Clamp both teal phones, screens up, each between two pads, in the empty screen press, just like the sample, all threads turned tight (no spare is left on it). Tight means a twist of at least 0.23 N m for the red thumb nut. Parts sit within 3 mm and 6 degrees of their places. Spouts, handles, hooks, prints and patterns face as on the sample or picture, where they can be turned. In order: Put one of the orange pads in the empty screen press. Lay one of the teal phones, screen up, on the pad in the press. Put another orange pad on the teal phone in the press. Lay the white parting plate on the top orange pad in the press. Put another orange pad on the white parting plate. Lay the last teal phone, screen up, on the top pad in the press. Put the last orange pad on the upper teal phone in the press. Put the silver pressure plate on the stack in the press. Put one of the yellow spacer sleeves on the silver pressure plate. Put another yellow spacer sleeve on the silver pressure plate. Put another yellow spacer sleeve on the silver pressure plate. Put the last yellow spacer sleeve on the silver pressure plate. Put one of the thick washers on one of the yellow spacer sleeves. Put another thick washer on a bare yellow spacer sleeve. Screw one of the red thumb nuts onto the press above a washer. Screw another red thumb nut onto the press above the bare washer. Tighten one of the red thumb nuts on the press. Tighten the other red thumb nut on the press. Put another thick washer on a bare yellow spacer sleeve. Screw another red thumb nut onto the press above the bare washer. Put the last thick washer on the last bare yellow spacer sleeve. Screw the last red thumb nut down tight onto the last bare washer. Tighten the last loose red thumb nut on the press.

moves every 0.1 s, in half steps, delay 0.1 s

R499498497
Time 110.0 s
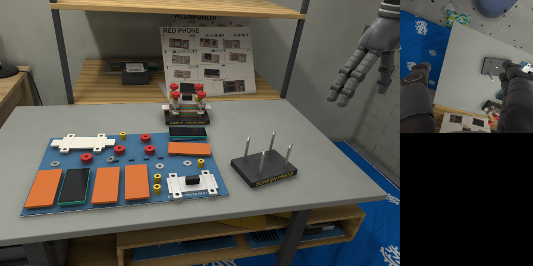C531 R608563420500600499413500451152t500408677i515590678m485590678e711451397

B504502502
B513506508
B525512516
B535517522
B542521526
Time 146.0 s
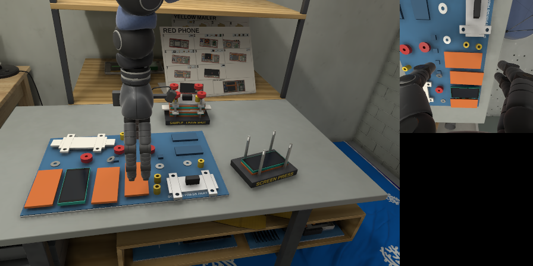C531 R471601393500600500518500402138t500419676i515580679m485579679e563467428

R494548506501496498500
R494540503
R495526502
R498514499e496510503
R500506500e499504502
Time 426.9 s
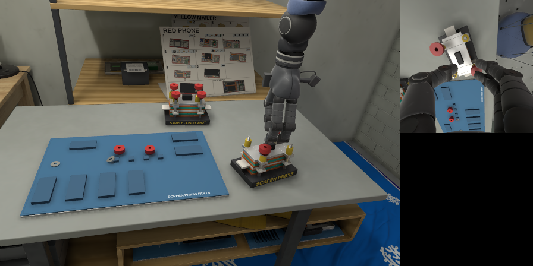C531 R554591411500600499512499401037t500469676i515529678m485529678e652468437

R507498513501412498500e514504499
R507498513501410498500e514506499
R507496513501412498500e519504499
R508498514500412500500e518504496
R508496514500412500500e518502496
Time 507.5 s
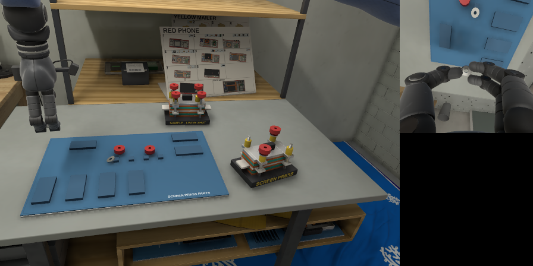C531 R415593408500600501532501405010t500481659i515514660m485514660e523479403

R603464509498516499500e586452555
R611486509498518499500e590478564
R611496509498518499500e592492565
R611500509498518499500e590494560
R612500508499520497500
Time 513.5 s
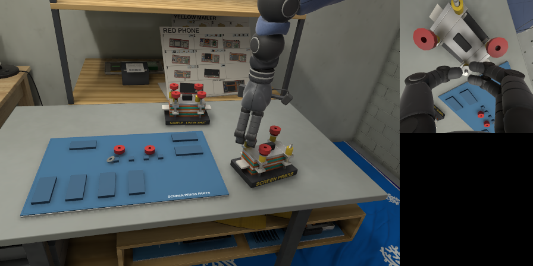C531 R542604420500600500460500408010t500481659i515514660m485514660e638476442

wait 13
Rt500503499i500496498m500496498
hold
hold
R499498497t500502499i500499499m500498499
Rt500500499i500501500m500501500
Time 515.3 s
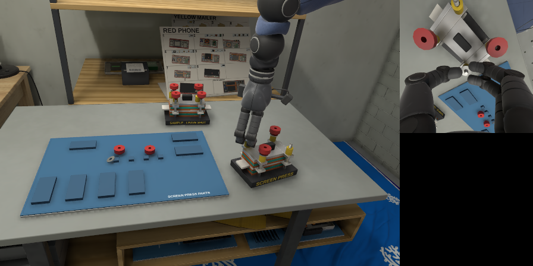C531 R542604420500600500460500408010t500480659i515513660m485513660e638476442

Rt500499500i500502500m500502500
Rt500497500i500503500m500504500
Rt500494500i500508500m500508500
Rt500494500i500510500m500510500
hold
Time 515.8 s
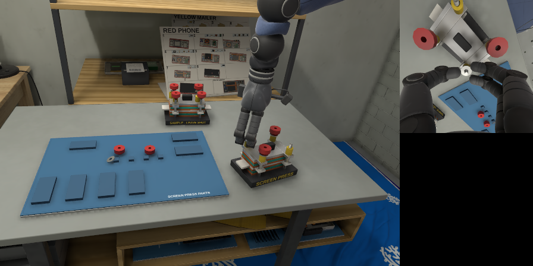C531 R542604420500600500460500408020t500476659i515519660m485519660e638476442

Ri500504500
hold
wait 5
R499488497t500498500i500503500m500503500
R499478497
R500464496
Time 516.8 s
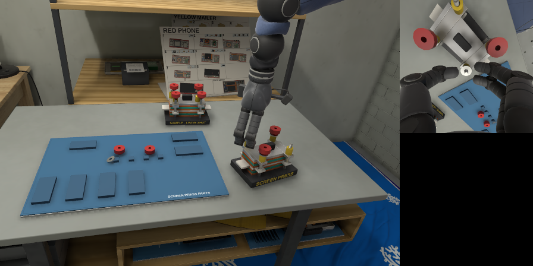C531 R542604420500600500460500408030t500473659i515525660m485525660e639476442

R500450496500502500500e515476490
R499442497e518470487
R497440496e516474488
R499446497e515478490
R499454497e512480491
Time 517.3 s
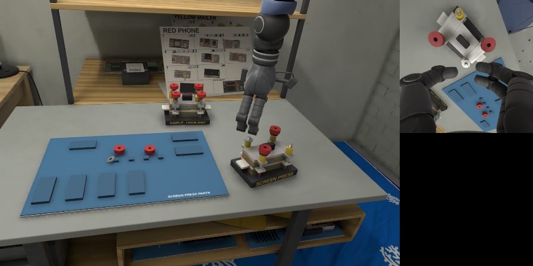C531 R542592419500600500460500408033t500472659i515527660m485528660e642469440

R499466497e508486493
R499478497
hold
R499496497
hold
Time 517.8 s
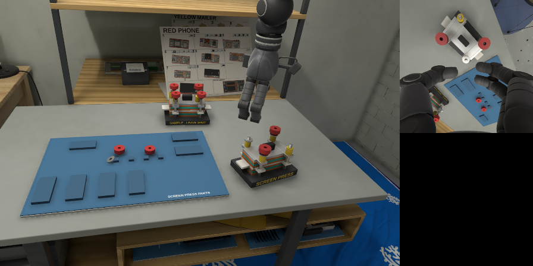C531 R542584419500600500460500409033t500472659i515527660m485528660e643465438

hold
Rt500497502i500503502m500502502
Rt500484512i500516512m500516512
Rt500464519i500539519m500538519
Rt500446514i500548515m500548515
Rt500457506i500541506m500541506
Rt500474499i500522500
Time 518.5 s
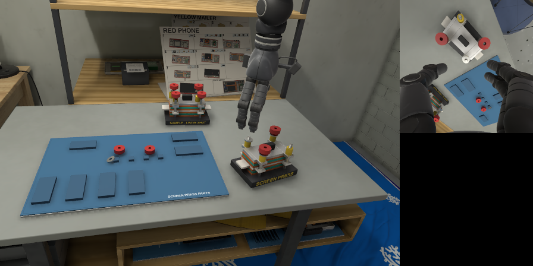C531 R542584419500600500460500409105t500436678i515563679m485563679e643465438

Rt500489498i500513498m500514498
hold
Ri500504499
R492496498500496500500t500508500i500492500m500491500
R480496498500492500500t500512500i500489500m500488500
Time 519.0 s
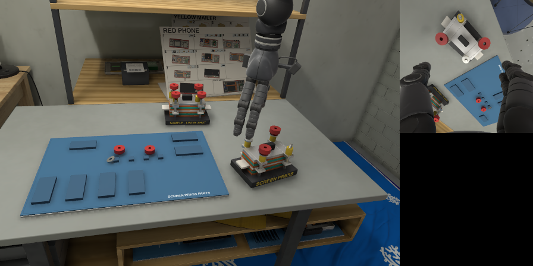C531 R542584419500600500460500409152t500408677i515589678m485591678e643465438

R457498499500482500500t500511499i500489499m500490499
R431498500500468500500t500509499i500490499m500490499
R408498501500454500500t500507500i500489500m500489500e411488503
R394496501502442501500t500506500i500488500m500488500e398484498
R392496501502432501500t500506500i500488500m500488500e395486494
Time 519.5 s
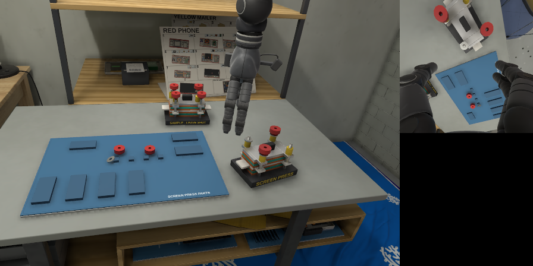C531 R529584420500600499481500402125t500424677i515572678m485572678e629463439

R392496501502426501500t500507500i500488500m500489500e396488490
R391498503502422501500t500508500i500488500m500488500e395490487
R389500502502420501500t500508500i500488500m500488500e395490483
R389506502502418501500t500509500i500488500m500488500e395494478
R392514501502418501500t500509500i500488500m500488500e395500476
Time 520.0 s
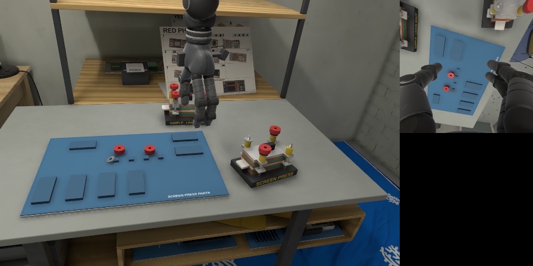C531 R500585422501600500547499412096t500435677i515553678m485554678e600458435

R394526501501418503500t500509500i500488500m500488500e397506475
R398536503501418503500t500509500i500488500m500488500
R402548503502420501500t500509500i500488500m500488500
R408558504502424501500t500511500i500495500m500495500
R417564502501432503500t500512500i500495500m500495500
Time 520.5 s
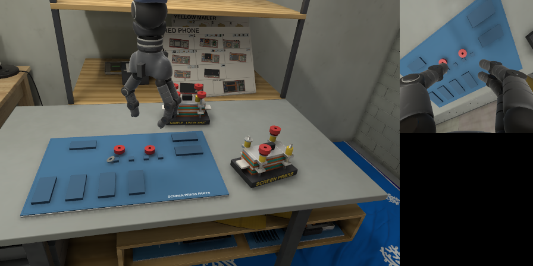C531 R472593423501600500594499467065t500449677i515535678m485537678e571460428

R426566502501440503500t500512500m500496500
R436558501501450503500t500512500e433556488
R447548500502462501500t500503499i500497499m500496499e448558494
R463536500502476501500t500503500i500499500m500499500
R478522499501486503500t500503500
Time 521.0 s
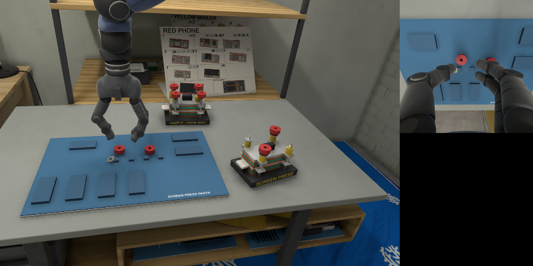C531 R453609424501600499598499518043t500465677i515530678m485530678e551471422

R488508498501494503500i500501500m500501500
hold
R499498497502500501500
hold
hold
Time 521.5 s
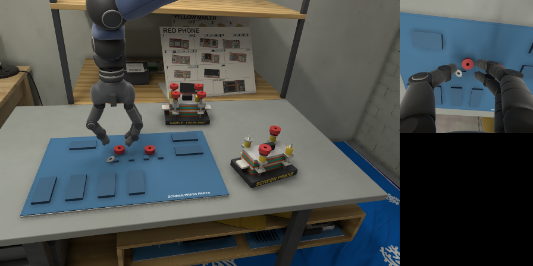C531 R450612424500600500597500524040t500468677i515530678m485530678e548474422

hold
R499498497
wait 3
R501510498
R503522499
R503530499
R500530500
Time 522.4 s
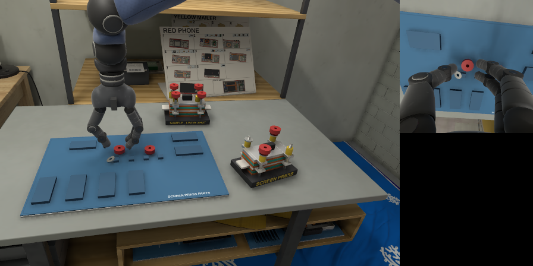C531 R450616424500600500597500524040t500468677i515531678m485530678e547475422

R500524500
R499514497
R500506496
hold
hold
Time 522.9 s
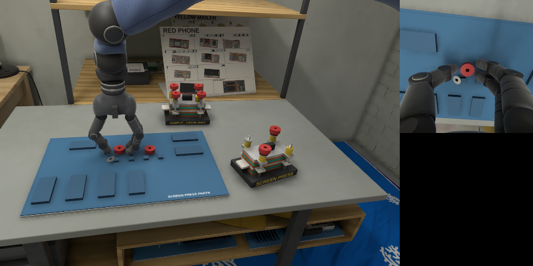C531 R450621424500600500597500524040t500468677i515531678m485530678e546479423

hold
Rt500506500i500496500m500495500
hold
Rt500506500i500496500
Rt500506500i500496500m500495500
Rt500505500i500496500
Rt500506500i500496500m500496500
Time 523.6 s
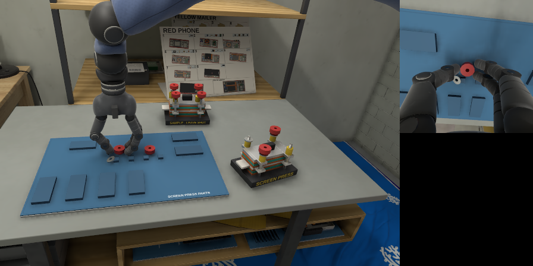C531 R450621424500600500597500524028t500476677i515526678m485525678e546479423

Rt500502500i500496500m500495500
Rt500500499i500499500m500501500
Rt500505498i500498499m500497499
Rt500510496i500495498m500494498
Rt500513495i500492497m500491497
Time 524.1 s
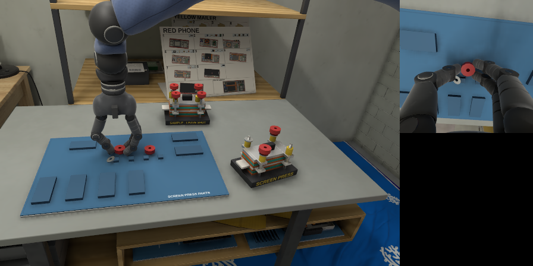C531 R450621424500600500597500524022t500478677i515523678m485523678e546479423

Rm500491497
Rt500510497
Ri500492498
hold
Rt500510496
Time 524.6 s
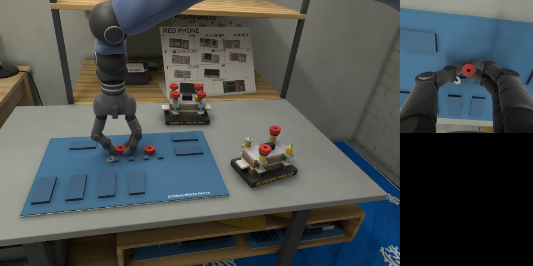C531 R450621424500600500597500524019t500481676i515523677m485522678e546479423

hold
R501492498
R501486498
R499470497
R499450497
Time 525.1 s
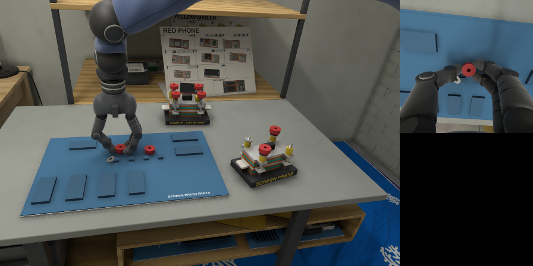C531 R450620425500600500597500524019t500481676i515523678m485522678e547479423

R499424497
R499402497500498500500
R507390495500492500500e518430480
R522388494501480498500e528422479
R547400494501470498500e545426489
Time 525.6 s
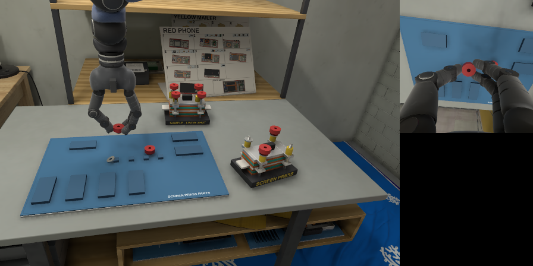C531 R450600424499600500596501526019t500481676i515523678m485522678e552465420

R572418494499464497500
R592448494498462499500
R605472492498458499500
R613490490499454497500e597490536
R613496490499452497500e598500538
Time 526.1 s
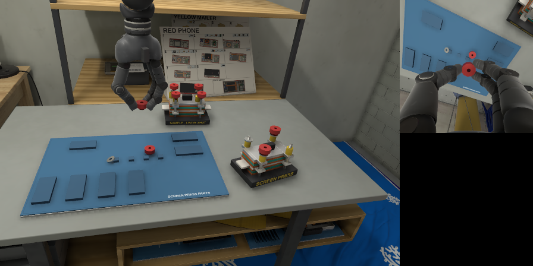C531 R470582423499600501583500556019t500481676i515523678m485522678e571448421

R613498490499452497500e599498532
R613498490499452497500e602510534
R614500488499452497500e604514531
R613500490499452497500e608524533
R613500490501454498500e609530531
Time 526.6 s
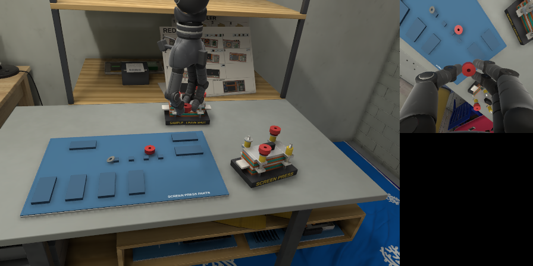C531 R500582421499600500552500586019t500481676i515523678m485522678e599448429

R612504492501456498500
R610506492499460497500
R604508489499464497500
R593508490499470497500e589526508
R576508492499478497500e581544515
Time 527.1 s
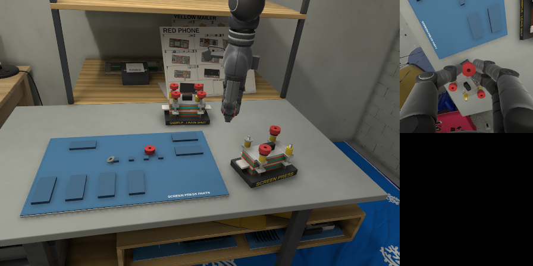C531 R529583419499600501516500599019t500481676i515523678m485522678e627452433

R553508495499486497500t500509497i500491497m500491497e558542514
R531506497499492497500e533522507
R515500497501496498500
hold
R502496497
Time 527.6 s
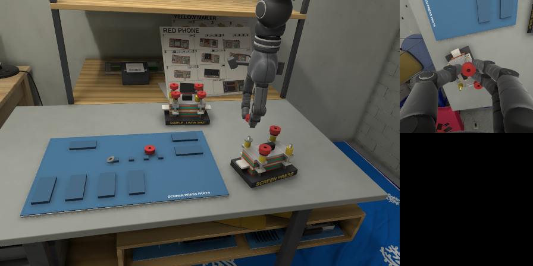C531 R542585418500600500503500600019t500481676i515522677m485522678e641458435

hold
hold
hold
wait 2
R500510496
R499524497
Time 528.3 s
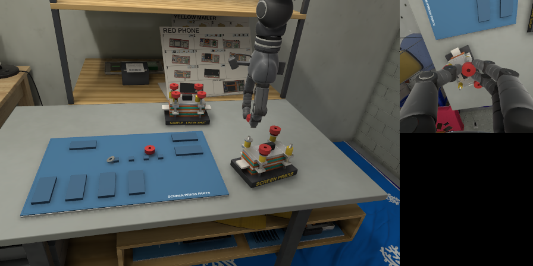C531 R542585418500600500503500600019t500481676i515522677m485522678e641458435

R501536498
R501540498
R499532497
R499520497
hold
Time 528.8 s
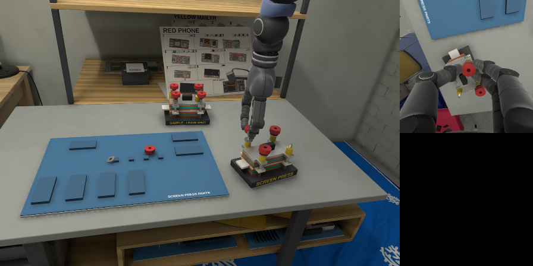C531 R542595418500600500503500600019t500481676i515522677m485522678e638463438

R499500497
hold
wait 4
R500500496
R500504496
R501506498
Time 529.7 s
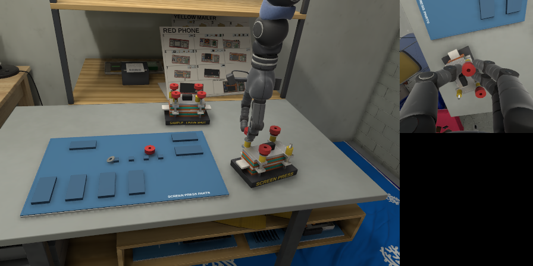C531 R542596418500600500503500600019t500481676i515522677m485522678e638464438

R501508498e502504501
R499508497
R499506497
R499506497
hold
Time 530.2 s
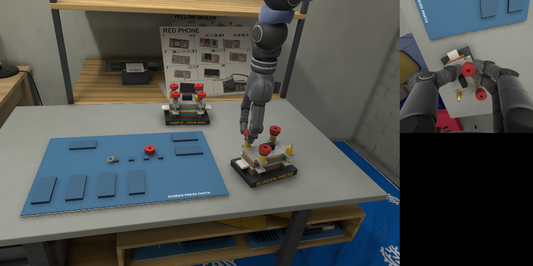C531 R542598418500600501503499600019t500481676i515522677m485522677e637465438

R499496497
hold
hold
hold
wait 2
R499498497500514500500
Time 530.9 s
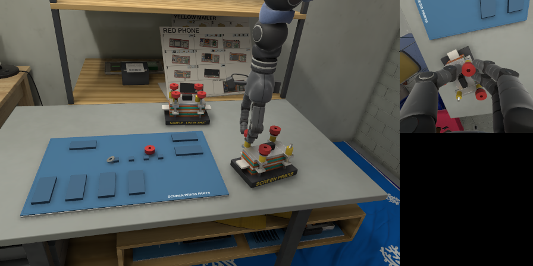C531 R542598418500600500503500600019t500480676i515522677m485522677e637465438

R497498496500534500500
R497498496500558500500
R497498498499576502500e505512503
R497498498499588502500
R496498500500588500500
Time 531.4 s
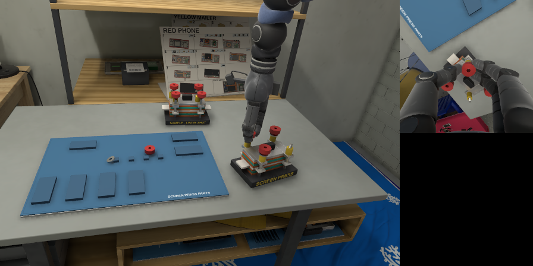C531 R542598418500600500540500592019t500480676i515522677m485522677e638466439

R496498500500588500500e502514505
R496498500502588501500
R497498501502588501500
R497498501500588500500e504514505
R496498503499590502500
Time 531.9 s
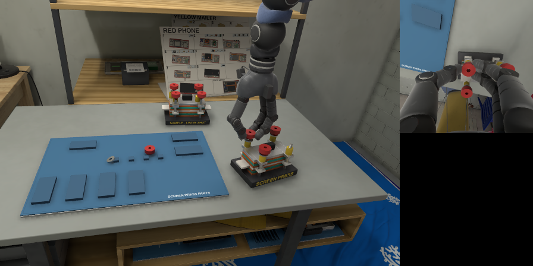C531 R541598419500600500594500535019t500480676i515522677m485522677e638469440

R498498503499590502500e508514502
R499498502502588501500
R499498502502588501500
R501498503500588500500e507514504
R501498503500588500500
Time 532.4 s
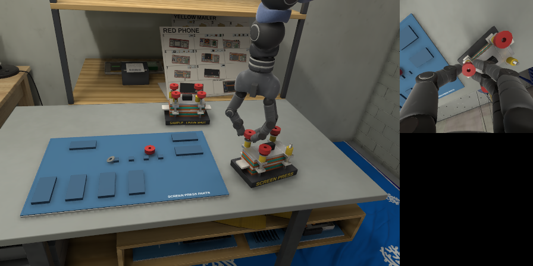C531 R541598420500600500590500457019t500481676i515522677m485522677e639472441

R501498503500588500500
R502498501502588501500e514512503
R503500502502588501500
R504498500502588501500
R504498500500588500500e512514502
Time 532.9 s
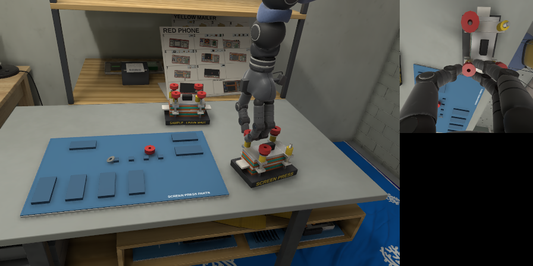C531 R542598421500600500532500405019t500481676i515523677m485522678e640474442

R504500500500590500500
R504498497500588500500e508510502
R504498497502588501500
R504500497502588501500e508510502
R505500496500588500500
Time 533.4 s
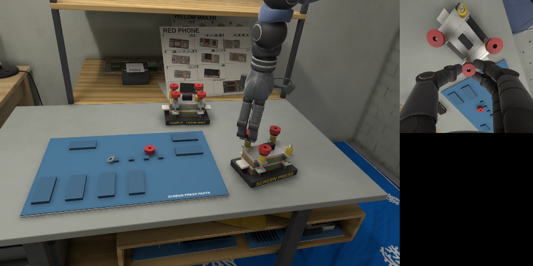C531 R543598421500600500454500411019t500481676i515523677m485522678e642477442

R505498496500588500500
R503500495500588500500e508512502
R503500495500588500500
R503498495500588500500e504502500
R501500494500588500500e497478494
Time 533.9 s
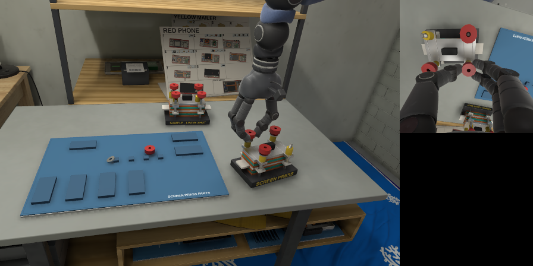C531 R543598420500600500404500471019t500481676i515523677m485522678e643479442

R501500494500588500500e497478494
R499498493500588500500
R498500495500584500500e503510504
R500500496500568500500
R500498496500548500500
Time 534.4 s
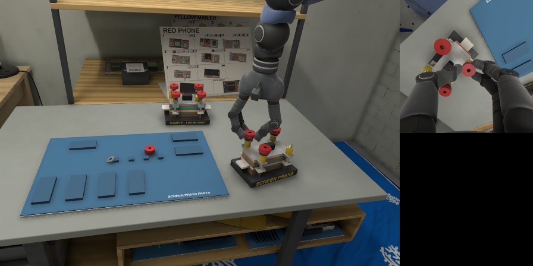C531 R543598419500600500412500548019t500481676i515522677m485522677e642476442

R500500496500526500500
hold
hold
R501498498t500507498i500493498m500493498
R501496498t500502499i500498499m500498499
R501494498500496500500t500499500i500501500m500501500
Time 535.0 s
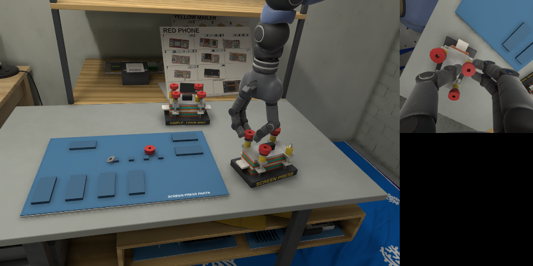C531 R543598419500600500426500567019t500481676i515523677m485522677e642477442

R501494498500492500500t500498500i500502500m500502500
R501494498501482498500t500497500i500503500m500503500
R499496497501466498500t500496500i500504500m500504500e500496500
R499496497500438500500t500493500i500506500m500506500e502492497
R501496498500416500500t500494500i500504500
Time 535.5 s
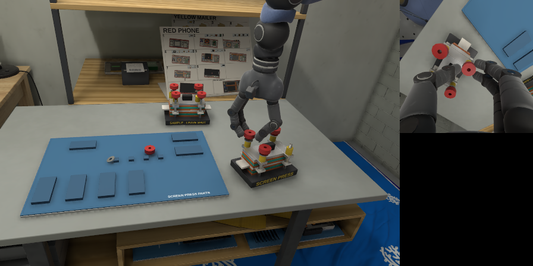C531 R543597419500600500414500552028t500476677i515527678m485526678e642476442

R503498499500406500500i500500501m500502500e504498497
R500498500500404500500t500498500i500498500m500499500
R498498499502402501500i500498500e502492497
R500496500503404499500
R500496500501404498500
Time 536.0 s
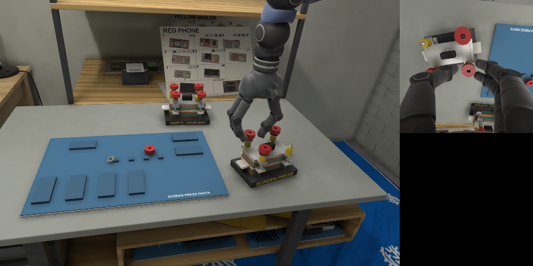C531 R544598420500600500405500469035t500471677i515529678m485529678e642474441

R498498499501404498500e503494499
R497498501500402500500
R496496500500402500500e499492497
R498498499501404498500
R497498498501404498500e498492499
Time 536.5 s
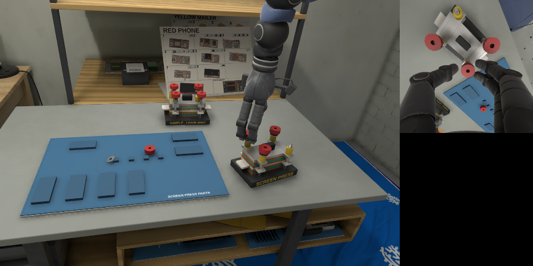C531 R543597420500600500464500407035t500471677i515528678m485528678e641471440

R497496498500402500500
R497496498500398500500e499492497
R497498496502398501500
R496498495503400499500e495490497
R498498495501400498500
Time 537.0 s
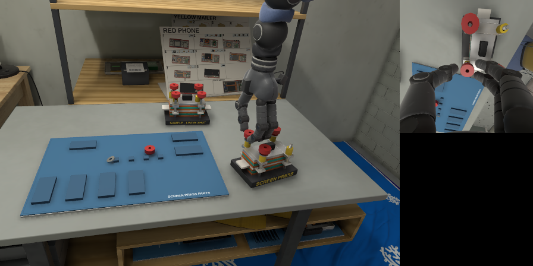C531 R542597420500600500551500414035t500471677i515528678m485528678e640469440

R498496495501400498500e497490496
R498496495500398500500
R498496495500400500500e499490497
R498498495500398500500
R498498495500398500500e497490496
